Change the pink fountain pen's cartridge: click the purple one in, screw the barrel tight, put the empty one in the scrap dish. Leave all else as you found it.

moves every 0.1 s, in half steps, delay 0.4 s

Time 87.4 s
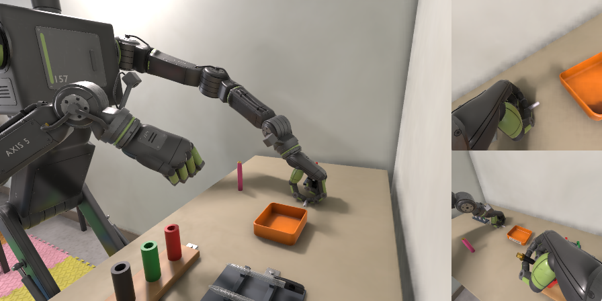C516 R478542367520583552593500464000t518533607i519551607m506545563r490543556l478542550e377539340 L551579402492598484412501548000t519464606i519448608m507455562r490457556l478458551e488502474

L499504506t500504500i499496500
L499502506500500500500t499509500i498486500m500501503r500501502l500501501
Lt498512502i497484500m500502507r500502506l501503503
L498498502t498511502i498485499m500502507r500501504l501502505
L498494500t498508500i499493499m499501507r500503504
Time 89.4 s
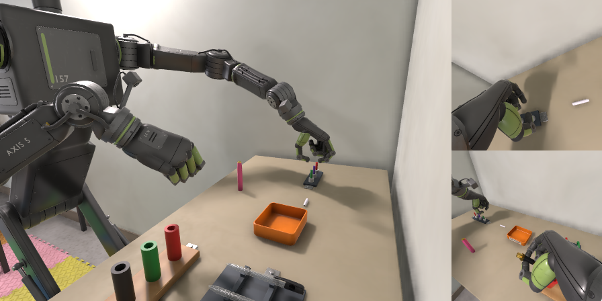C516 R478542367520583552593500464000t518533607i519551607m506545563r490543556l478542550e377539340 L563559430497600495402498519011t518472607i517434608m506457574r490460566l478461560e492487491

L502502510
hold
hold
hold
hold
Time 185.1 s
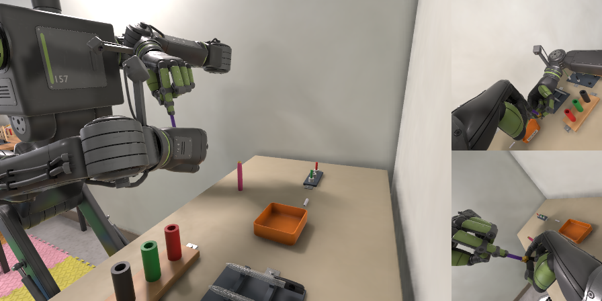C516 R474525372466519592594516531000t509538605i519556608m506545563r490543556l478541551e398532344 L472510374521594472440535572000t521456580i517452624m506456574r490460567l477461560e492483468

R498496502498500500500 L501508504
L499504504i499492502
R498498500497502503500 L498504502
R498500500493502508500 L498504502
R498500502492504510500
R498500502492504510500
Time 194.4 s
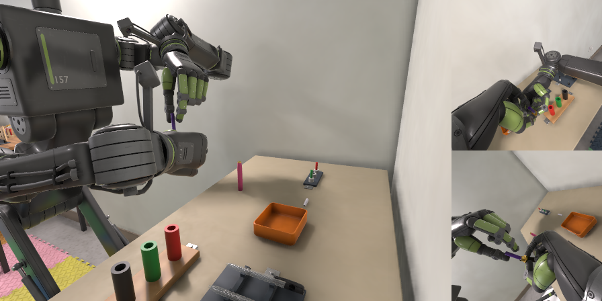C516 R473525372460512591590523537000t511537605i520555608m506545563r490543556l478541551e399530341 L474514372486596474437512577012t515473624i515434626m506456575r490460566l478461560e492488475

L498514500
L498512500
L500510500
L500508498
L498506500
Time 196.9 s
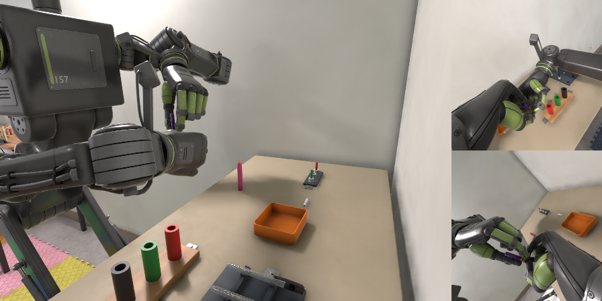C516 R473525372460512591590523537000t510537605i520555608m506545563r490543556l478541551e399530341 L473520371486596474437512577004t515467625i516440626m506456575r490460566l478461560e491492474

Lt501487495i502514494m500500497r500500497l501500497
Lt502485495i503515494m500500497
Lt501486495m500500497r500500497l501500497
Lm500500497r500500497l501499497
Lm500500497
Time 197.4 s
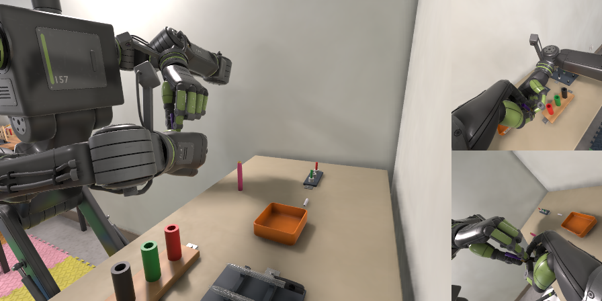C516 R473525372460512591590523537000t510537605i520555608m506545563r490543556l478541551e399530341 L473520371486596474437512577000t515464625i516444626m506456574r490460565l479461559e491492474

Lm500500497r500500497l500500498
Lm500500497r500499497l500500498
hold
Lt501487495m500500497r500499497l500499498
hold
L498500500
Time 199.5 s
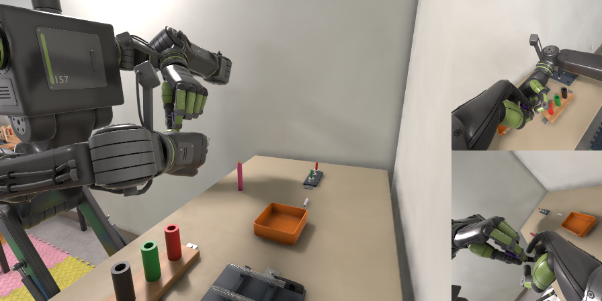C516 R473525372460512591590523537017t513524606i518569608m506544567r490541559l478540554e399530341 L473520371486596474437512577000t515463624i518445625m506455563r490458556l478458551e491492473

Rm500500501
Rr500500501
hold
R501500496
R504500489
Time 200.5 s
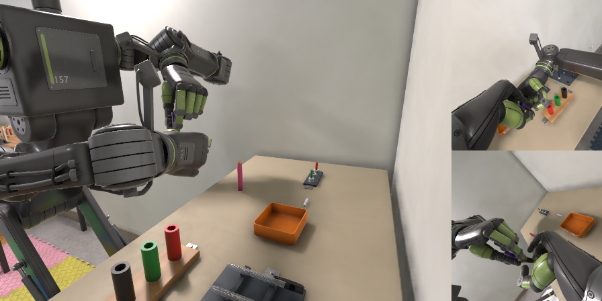C516 R474525369460511591590522537018t516524606i517570608m506543574r490540566l478539559e400529341 L473520371486596474437512577000t516463624i516444625m506455563r489457556l478458551e491492473

R505504485515498474500
R505506485515498474500
R505504485515498472500e523472495
R504504489513496477500e523468493
R502504491509498484500e519474494
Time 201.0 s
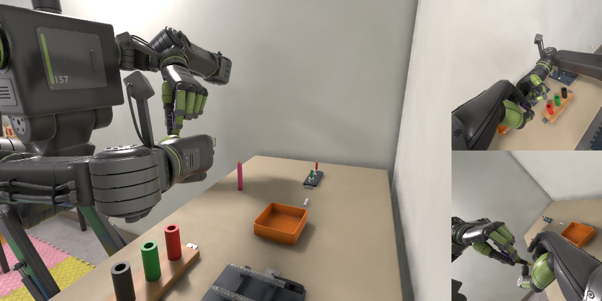C516 R476525364460509591592504539018t516524606i517570608m506543574r490540566l478539559e405526342 L473520371486596474437512577000t516463624i516444625m506455563r489457556l478458551e491492473

R501504496504500491500e512486498
hold
Lt501487496
R498500502
hold
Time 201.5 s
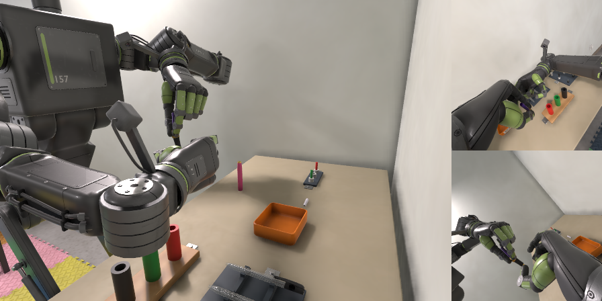C516 R477526361460507592590484540018t516524606i517570608m506543574r490540566l478539559e409521341 L473520370486596474437512577000t516463624i516444625m506455563r489457556l478458551e491492474

hold
Rt501500502i500501502m500500501
Rt501495509i500508511m499501512
Rt501482517i501522517m498512533
Rt501470515i503530513m499541546
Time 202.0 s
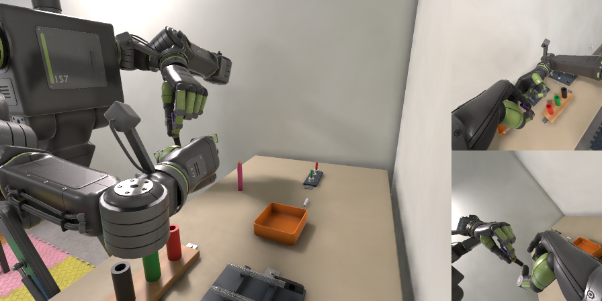C516 R477526361461507592590483540018t516524606i517570608m506543574r490540566l478539559e409521341 L473520371486596474437512577000t516463624i517445625m506455563r489457556l478458551e491492474

Rt499470508i506525505m501554538
Rt498482501i506513500m502549517
Rt498492498i504505499m501528502
hold
hold
Rt499499500m500501500
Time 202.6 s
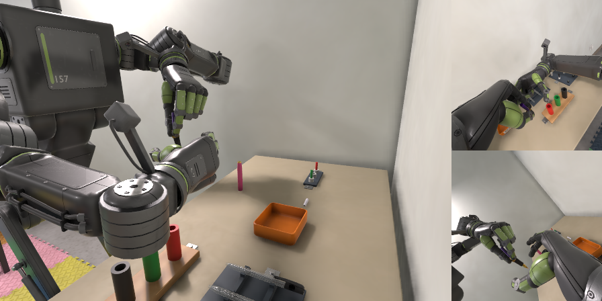C516 R477526361461507592590483540089t517492624i521604625m505588626r490540566l478539559e409521341 L473520371486596474437512577000t516463624i517445625m506455563r489457556l478458551e491492474

hold
hold
hold
Rt500508501i500492500m500491500
Rt500512501i500488500m500488500
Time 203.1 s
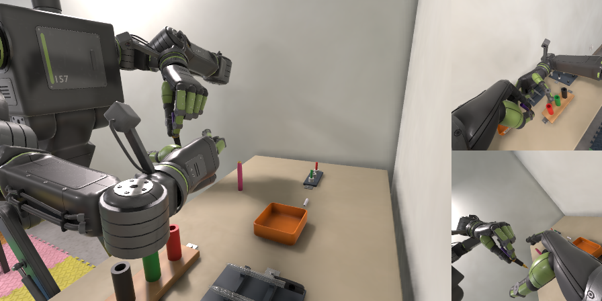C516 R477526361461507592590483540096t515487623i524604625m506606625r490540566l478539559e409521341 L473520371486596474437512577000t516463624i517445625m506455563r489457556l478458551e491492474

Rt500513501i500488500m500488500
Rt500513500i500489500m500488500
Rt500513500i500487500m500488500
Rt500513500i500488500m500488500
Rt500512500i500488500m500488500
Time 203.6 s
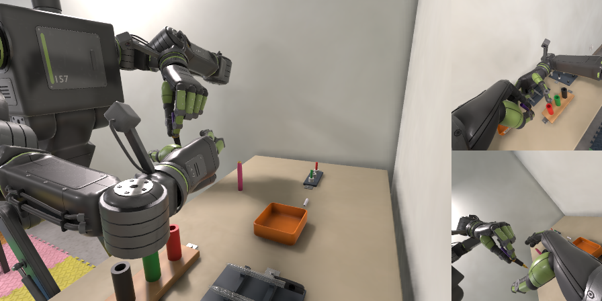C516 R477526361461507592590483540083t515497624i523594625m506597625r490540566l478539559e409521341 L473520371486596474437512577000t516463624i517445625m506455563r489457556l478458551e491492474

Rt500511500i500488500m500488500
Rt500509500i500488500m500488500
Rt500509500i500495500m500489500
Rt500508500i500496500m500495500
Rt500503500m500497500
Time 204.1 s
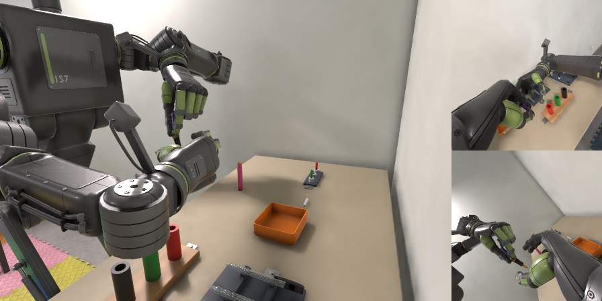C516 R477526361461507592590483540046t515516624i523576625m506578625r490540566l478539559e409521341 L473520371486596474437512577000t516463624i517445625m506455563r489457556l478458551e491492474

Ri500499500
Rt501507498i500495499m500495499r500500499l500500499
Rt500502500i500499500m500499500r499500500l501500500
Rt501509498i500495499m500496499r500500499l501500499 Lt501486495
Rt500498501i500502501m500502501r500500501l500500501
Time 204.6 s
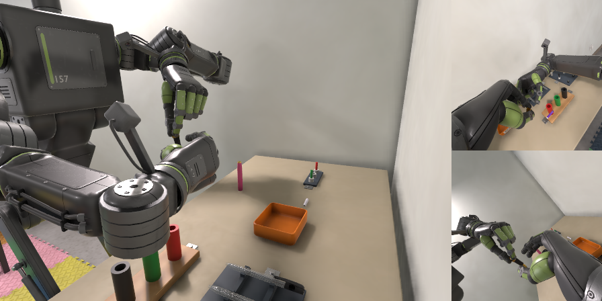C516 R477526361461507592590483540025t515527624i523566625m506567625r490540566l478539559e409521341 L473520371486596474437512577000t516463624i517445625m506455563r489457556l478458551e491492474

Ri500502500
hold
R498502502
hold
R497502505e496496491
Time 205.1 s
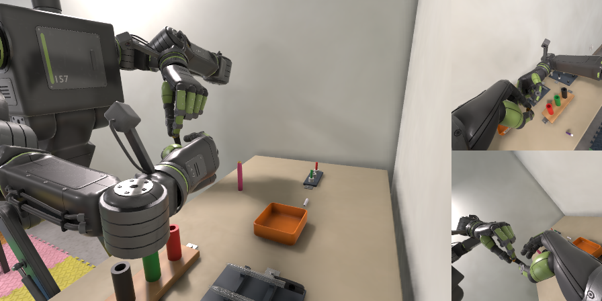C516 R477526361461507592590483540020t515530624i524565625m506565625r490540566l479539559e409521341 L473520371486596474437512577000t515463624i516444625m506455563r489457556l478458551e491492474

R495502507e494498489
R496502509e495502495
R496502509e496504499
R495500507e498504498
R495500507e498504498
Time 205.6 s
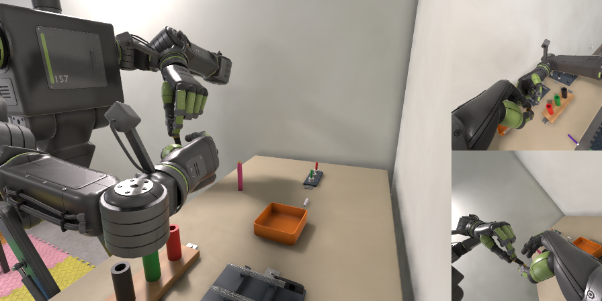C516 R477526362460507592590483540022t515529624i524566625m506565626r490540566l478539560e408521340 L473520371486596474437512577000t515463624i516444625m506455563r489457556l478458551e491492474

R496502509e498504498
R496502509e497504497
R496502509
R496502509
R495500507
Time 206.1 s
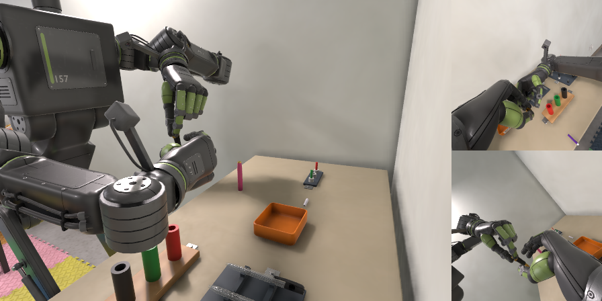C516 R476526364460507592590483540022t515529624i524566625m506565626r490540566l478539560e406523340 L473520371486596474437512577000t515463624i516444625m506455563r489457556l478458551e491492474

R495502507
R498502509
R498502509
R497500507
R497502505
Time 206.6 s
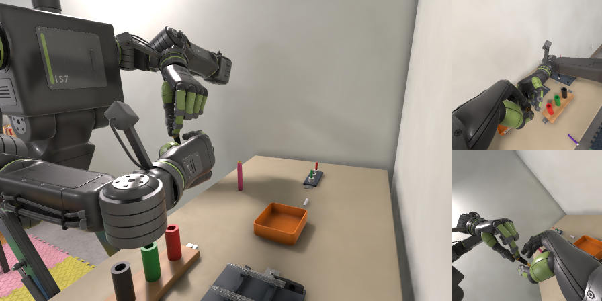C516 R475526366461507592590483540022t515529624i524566625m506565626r490540566l478539560e404525341 L473520371486596474437512577000t515463624i516444625m506455563r489457556l478458551e491492474

R497502505
hold
hold
hold
hold
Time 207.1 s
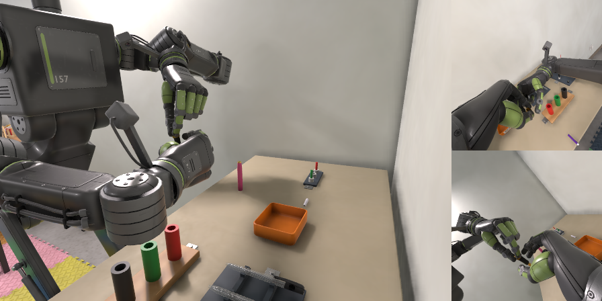C516 R475526367461507592590483540022t515529624i524566625m506565626r490540566l478539560e403526341 L473520371486596474437512577000t515463624i516444625m506455563r489457556l478458551e491492474

R499502504
R499502506
R500502508
R499502506
R499504504
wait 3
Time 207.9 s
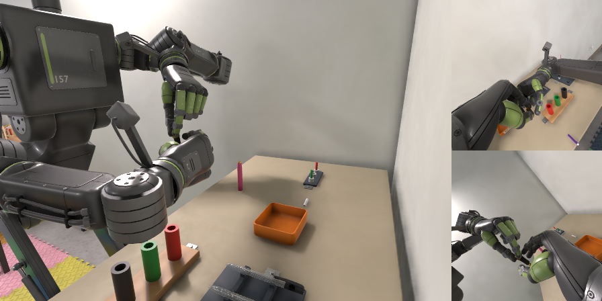C516 R475526368461507592590483540022t515529624i524566625m506565626r490540566l478539560e403527341 L473520371486596474437512577000t515463624i516444625m506455563r489457556l478458551e491492474

Rt500506500i500496500m500494499
hold
Ri500496500m500494500
Rt500505500i500496500m500496500
Rt500504500i500496500m500496500
Rt499500500i500496500
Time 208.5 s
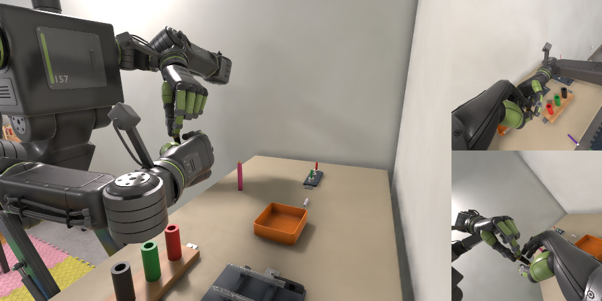C516 R475527369461507592590483540015t515532625i524563625m506561625r490540566l478539560e403527342 L473520371486596474437512577000t515463624i516444625m506455563r489457556l478458551e491492474

Rt500502499i500499500m500499499
Rt501516495i499494498m500494497r500500498l501500499
Rt503531487i498488495m499488494r500500497l501500497
Rt505539479i497482492m499482490
Rt505537480r500500497l501500497
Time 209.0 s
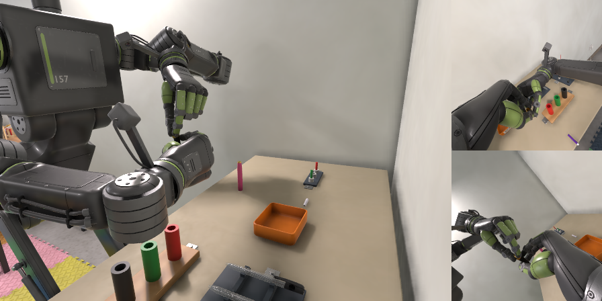C516 R475527368461507592590483540009t515534625i524559626m506558626r490540566l478539560e403527341 L473520371486596474437512577000t515463624i516444625m506455563r489457556l478458551e491492474

Ri496482492m500481490r500500497l501500498
Rr500500497l500500498
Rr500500497l500500498
R498500500500498500500t505535481i497480491r500500497l500500498 Lt502492498i501507498
Lt500495498i501505498
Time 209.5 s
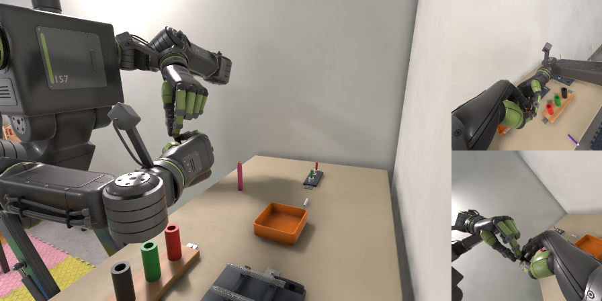C516 R475527369461507592590483540005t515538624i524558625m505558625r490540562l479539556e403527342 L473520371486596474437512577000t515463624i516444625m506455563r489457556l478458551e491492474

Rt503535481i497478490r500501498l500501498 Lt500493497i501507497
R498502502 Lt499498499i500502499m500500502r500500501l500500501
Lt500502501i499496501r500500503
Ri504477490m503486492r499501499l500501499 Lt500515501i498484501m500501507r500501504l501502505
Rt500535481 Lt500516501i498483501m500501504r500502507l501501503
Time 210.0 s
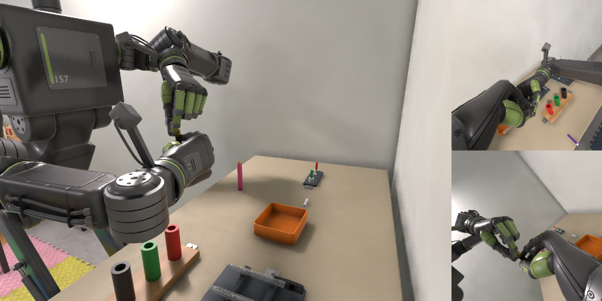C516 R475526368460507591590483541004t516539624i522560626m503556625r490540559l479540553e403527342 L473520370486596474437512577000t517458623i518451624m506455563r489457556l478458551e491492473

Lr500501504l501503504
Rt499535481i498479491r500501499l500501499 Lm500501504r500499503l501502503
Li500498500r500500502
Rt498535481m504484490r500501499 Li500499500r500500502l501500502
Lm500500502
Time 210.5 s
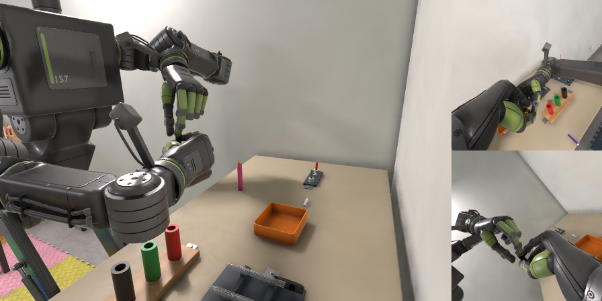C516 R475527369460507591590483541003t518539624i524559625m501554624r490541557l478541552e403527342 L473520371486596474437512577014t515473624i515433625m506456569r490459562l478460555e491492474

Ri492483492r500501500 Lm500499502r500500501l500499501
Rt506534482i492486493 Lr500501501
Rt515531484i496492496m496479488 Ll500499501
Rt520529486i499495497m495477487 Lr500501501l500500501
Rt518531485i499492496m496478489
